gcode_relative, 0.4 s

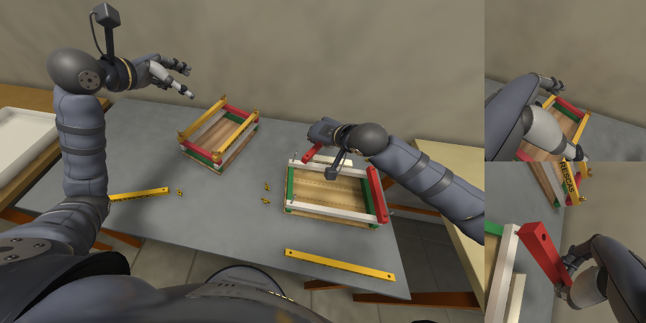R 579 -170 162, 49 -33 -81, 54 84 -2, 13, tips 15 33 123, 24 61 125, 6 61 125, -10 43 56, -22 42 51. L 535 233 361, 35 -73 -58, -91 -42 -1, 96, tips 15 12 123, 23 -106 124, 6 -106 125, -10 -40 67, -22 -39 60. Base. Camera 122 13 625, 58 11 -81, 18 -98 0

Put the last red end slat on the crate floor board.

T1 G91 G1 X-47.8 Y32.3 Z5.6 A0.0 B0.0 C16.1 S0.3
T1 M100 (thumb) -0.2 -2.2 1.8
T1 M100 (index) 0.4 2.3 1.0
T1 M100 (middle) 0.7 2.7 1.8
